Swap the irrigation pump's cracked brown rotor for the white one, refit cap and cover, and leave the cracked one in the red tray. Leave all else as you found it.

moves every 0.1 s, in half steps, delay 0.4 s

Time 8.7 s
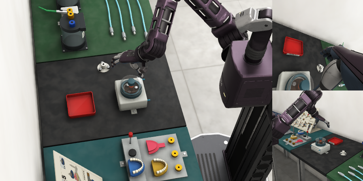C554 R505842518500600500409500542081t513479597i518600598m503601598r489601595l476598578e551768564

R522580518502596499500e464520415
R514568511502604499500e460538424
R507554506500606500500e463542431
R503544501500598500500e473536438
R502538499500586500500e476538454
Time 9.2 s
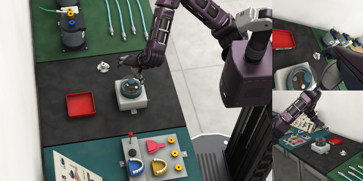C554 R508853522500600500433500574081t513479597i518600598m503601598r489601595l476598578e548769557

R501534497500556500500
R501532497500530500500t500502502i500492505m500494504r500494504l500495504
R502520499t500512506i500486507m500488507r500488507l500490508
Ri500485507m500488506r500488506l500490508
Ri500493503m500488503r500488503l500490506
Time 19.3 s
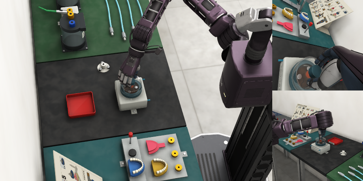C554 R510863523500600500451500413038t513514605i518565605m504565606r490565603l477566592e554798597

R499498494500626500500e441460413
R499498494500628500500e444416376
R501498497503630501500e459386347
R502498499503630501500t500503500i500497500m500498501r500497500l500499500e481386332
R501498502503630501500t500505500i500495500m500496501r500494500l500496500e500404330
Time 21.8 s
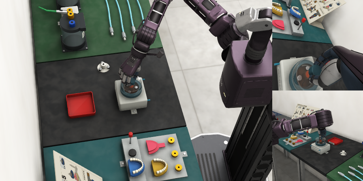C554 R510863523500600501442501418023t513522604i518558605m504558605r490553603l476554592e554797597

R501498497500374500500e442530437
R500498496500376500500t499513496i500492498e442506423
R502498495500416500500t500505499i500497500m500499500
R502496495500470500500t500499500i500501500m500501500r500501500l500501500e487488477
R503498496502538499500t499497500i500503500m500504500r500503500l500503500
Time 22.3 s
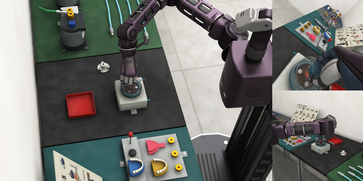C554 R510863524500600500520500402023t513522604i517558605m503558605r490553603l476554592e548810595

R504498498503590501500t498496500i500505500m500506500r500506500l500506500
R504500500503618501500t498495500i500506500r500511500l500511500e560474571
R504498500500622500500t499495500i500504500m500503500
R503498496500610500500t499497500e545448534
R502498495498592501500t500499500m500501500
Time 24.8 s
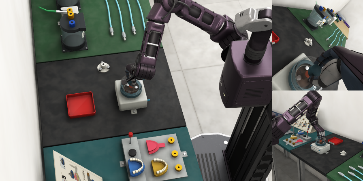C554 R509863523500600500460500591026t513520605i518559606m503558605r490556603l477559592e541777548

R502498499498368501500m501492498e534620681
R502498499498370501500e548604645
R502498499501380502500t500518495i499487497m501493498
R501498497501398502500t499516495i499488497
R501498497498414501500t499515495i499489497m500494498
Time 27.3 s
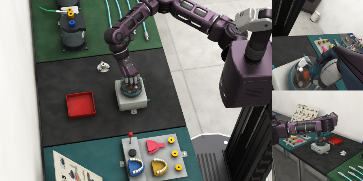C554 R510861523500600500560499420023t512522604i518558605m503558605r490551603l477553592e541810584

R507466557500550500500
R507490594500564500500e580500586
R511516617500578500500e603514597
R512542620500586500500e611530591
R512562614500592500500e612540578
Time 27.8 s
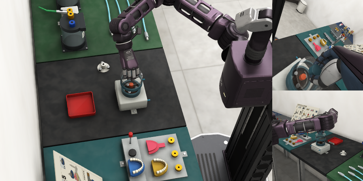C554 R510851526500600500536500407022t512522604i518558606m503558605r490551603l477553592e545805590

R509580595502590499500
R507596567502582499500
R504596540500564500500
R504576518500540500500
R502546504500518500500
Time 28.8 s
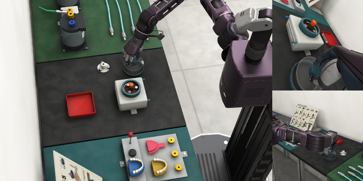C554 R513878561500600499434500425022t512522604i518558605m502558605r490551603l477553592e580816616

R499496498t500499500i500501500m500501500r500501500l500501500
R499492498t500497500i500503500m500503500r500503500l500503500
R501476497t500496500i500505500m500505500r500506500l500506500
R501460497t500488500i500512500m500512500r500516500l499514500
R501442497t500490500i500508500m500508500l500514500
R501440497t500493500m501505500r500511499l500511499
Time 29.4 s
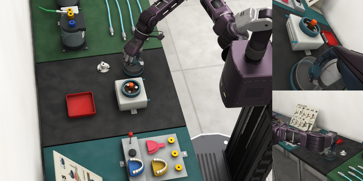C554 R513878561500600500434500425025t513521604i518558606m502558605r490551603l477553592e579817616

R501456497t500498500
hold
hold
hold
hold
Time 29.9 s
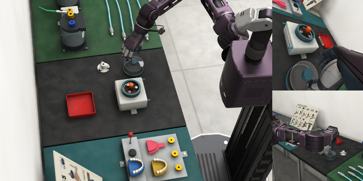C554 R513870561500600500434500425045t512511604i518569606m503569605r490566603l476568592e581815617

hold
Ri499501500m500499500
Rt500495501i498506501m500490496r500495499l501499500
Rt500488501i497513500m501475483r500479491l502487499
Rt500483499i496517498m501471467r501468474l505467487
Rt500485498i496514497m501479464r502471462l505464468
Ri498508498m500492475r502485464l504477462
Rm501499490r501496479l501493474
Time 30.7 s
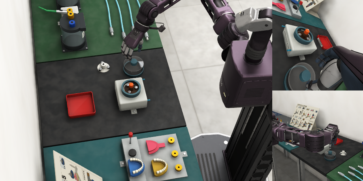C554 R513866561500600500434500425048t512507605i517573606m504563603r490566601l477570591e581815617

Rm501500496l500501488
hold
Rl500501498
R500490482501504502500t500508501i499490499l500500499
R498476453501510502500t500511496i499483490
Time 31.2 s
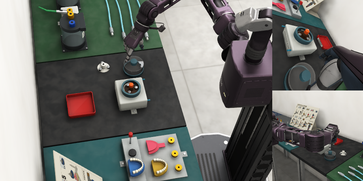C554 R513866561500600500434500425061t512490603i513589604m505537564r492533557l482532553e581815617

R494472421500518500500t500512494i500484488
R493484400500530500500t501512488i501489489
R492496389500538500500t501511489i501490495
R492498384500542500500t501512493i501490499e408458441
R493502391498540501500t501511497i501495500
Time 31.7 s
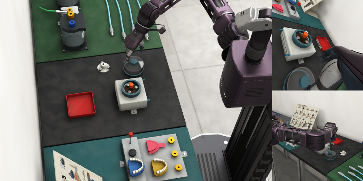C554 R512863556499600500430500428044t512499603i512574599m506537563r492533556l482533550e580814616

R494506403498536501500t500506499i501496499r500501499
R498508430498526501500t500509497i502488495m500500498r500500498l500500498
R500504462498514501500t500500499i500499500m499500500r500500499l501500500
Rt501500500
Rt500498501m500500501r500500501l500500501
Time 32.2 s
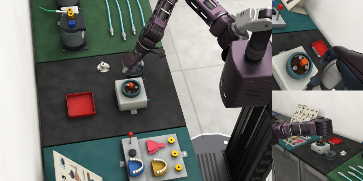C554 R510863530500600501412500453020t514516591i514561592m506537563r492533556l482533550e559805604

hold
R500502500
R499524503
R500544504
R500548504
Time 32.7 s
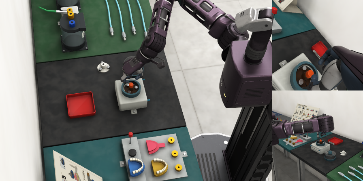C554 R510863523499600500408499461017t514519590i514560591m505537562r492533555l482533550e551804596

R500536500
R502520499
hold
hold
Rt501505500i501495500
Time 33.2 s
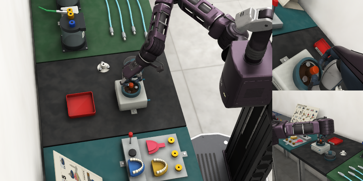C554 R509870524500600500408499460017t514519590i514560592m505537562r492533556l482533550e550808596

R501498497
Ri500495500
Ri500495500
Rt500501500i500495500
Rt500502500i500499500
Rt500503500i500501500
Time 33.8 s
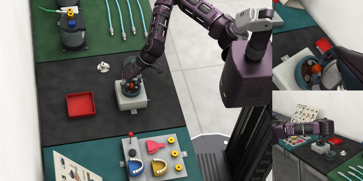C554 R509873524499600500408499461012t514522590i515556592m505537562r492533556l482533550e550810596

Rt500504500
Rt500500499i501497499
Rt500504498i501492497m500500498r500501498l500500498
Rt501508496i502488494m500500497r500500497l501500498
Rt501510495i502488493
Rt501511495i502488494m500500497r500500498l501501498
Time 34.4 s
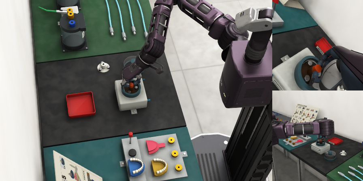C554 R509873524499600500408499461007t515526591i515554592m505537562r492533556l482533550e550810596

Rr500500498
Rm500500497r500500498l500500498
Rr500500498l500500498
hold
Rm500500498r500500498l500500498
Rt502517491i504482488m500500498l500501498
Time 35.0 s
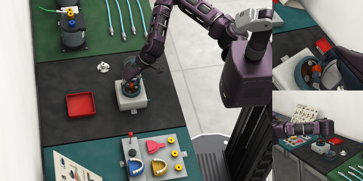C554 R509873524499600500408499461005t515527590i515552592m505537559r492534553l483533548e550810596

Rt503524484i506476481m500500498r500501498
Rt503525483i506475480m500501498
R502498499t504525483l500501499
R502496499r499501499
R502492499i506474479m500500499
R501490497
R501486497
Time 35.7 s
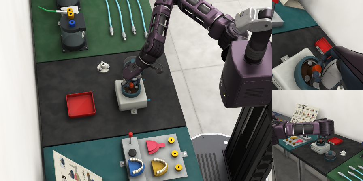C554 R509873524499600500408499460005t515527590i515552592m505537554r492534549l482534544e550810596

R501482497
R501480497500500500500
R503488496e501486497
R501494497
R502494499
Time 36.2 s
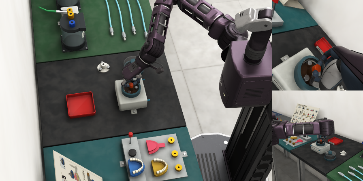C554 R509872524500600500408500460004t516528591i515553593m506538553r491535548l482535543e550810596

R502494499
R502490499t501514492i503484491
R501484497t500500499i500499500
R501484497t500499500i500501500
hold
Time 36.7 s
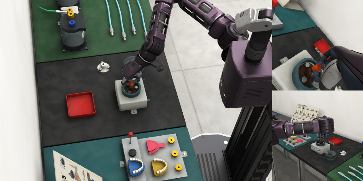C554 R509869524500600500408500460004t516528590i515552592m506538553r491535548l482535543e550807596

hold
R502500499
hold
R496498502t499502499i500497498m500499510r500499508l501498507
R467494515t499506497i501493496m500499508r500499506l501498506
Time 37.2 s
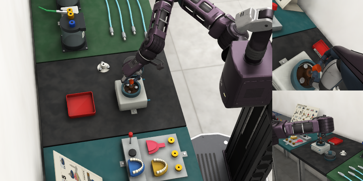C554 R509866524500600500408500460007t516526591i515554593m506538553r491535548l482535543e551806596

R433492532t500510495i502490495m500500504r500500503l500499503
R404508545t501511495i502490495m500500497r500500498l500500498
R393530550m500500497e485512487
R391556551i501491496m500500497r500500498l501501498
R403572543m500500497r500500498l501501498
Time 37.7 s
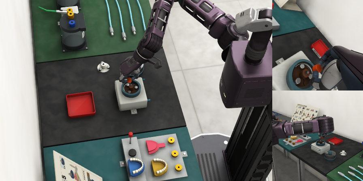C554 R505866526500600500408500460005t515527590i515552591m506536560r491534553l482533548e551806597

R437596530r500500498
R467608515
R491590504m500501498r500501498l500500498
R499558498e487528486
R503526496
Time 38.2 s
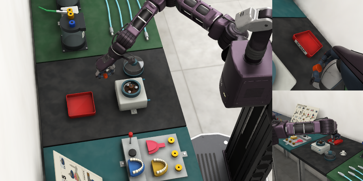C554 R481877538501600500408500460004t515527590i515552591m506537555r491534550l482534545e547810594

hold
Rr500501499l500501500
R502498499
hold
Rt501505498i501495498
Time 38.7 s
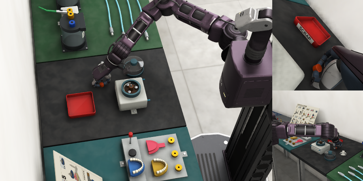C554 R478894539500600500408500460005t515527590i515552591m506538553r492535548l482534543e544819590

R501496497t500499500i500499500r500499500l500499500
Rt500498500i500502500
R502494499t499495501i499504500
R502492499t499492500i499508500m500499502r500500501l500500501
R504488498i499507500m500500505r500499503l501498502
R503480496m500500506l501499504
R502468499i500501500m500500505r500499506
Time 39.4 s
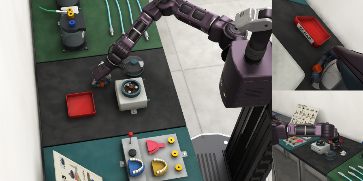C554 R478893539500600500408500460007t515526590i515553592m506538553r492535547l482534543e544819590

R502456499m500500504
R502448499m500499503l500500501
R502454499r500500502l500500501
Rm500500502l500500501
Rl500500501
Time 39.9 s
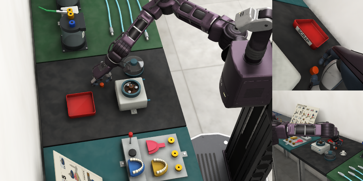C554 R478890539500600500408500460018t514518590i514561592m506537559r492534551l482533546e544817590

R503498496l500500501
Rl500500501
Rl500500501
Rt500498503i499503504
R502500499t500491510i498512511
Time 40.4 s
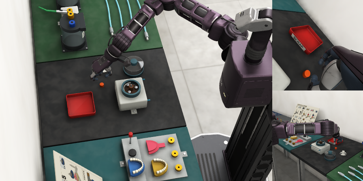C554 R478882539500600500408500460018t514518590i514561592m506537562r492534555l482533548e546814592

Rt500480513i499522512
Rt500477510i500521508l501500501
Rt500481503i501516501
Rt499490500
Rt498495499
hold
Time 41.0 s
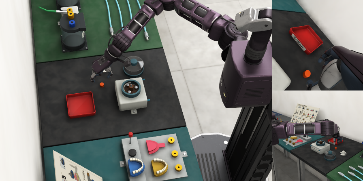C554 R478882539500600500408500460040t514505602i512578604m506537563r492534555l482533549e546814592

hold
R519464489t500505501i500494501
R541432479t500512501i500488501
R566416467t500513501i500489500e525454521
R584428458t500512500
R597442452t500512500i500493499
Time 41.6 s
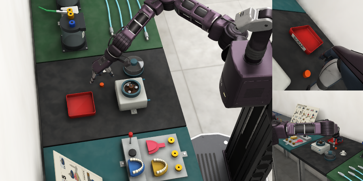C554 R478882539500600500408500460060t512489603i513587605m506537563r492534555l482533550e546814592

R600456450t500512500i500489500
R595478453t500512500i500488500
R581498460t500499500i500499500
R549508473t501512498i501488498m500500499r500500499l500500499
R521506488t500502500i500496500m499500500r500501500l499500500
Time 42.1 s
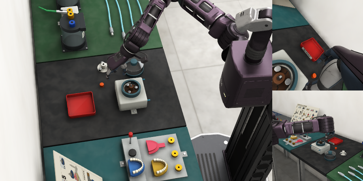C554 R494865531499600500408499461036t513506604i513573605m506537563r492534555l482533550e551805596

Rt500503500l500500501
Rt500508499i500492499m500500499l501500500
Rt502525492i503476491m500500497r500500498l501500498
R501516497t500499500i500502500m501500500r500499500l500500499e497502499
R501546497t499492502m500500501l500500501e490518494
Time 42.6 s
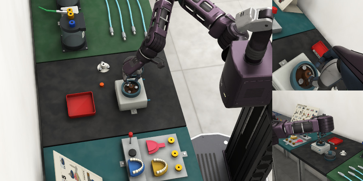C554 R510864524499600500408499461015t513519604i513558605m505537562r492534555l482533550e551805596

R501554497t499494503i499506504m500500502l500500501
R501538497i500499501
R501514497t500506500i500496500
Rt500501500
R502502499t501508498i501493498m500500499r500501499
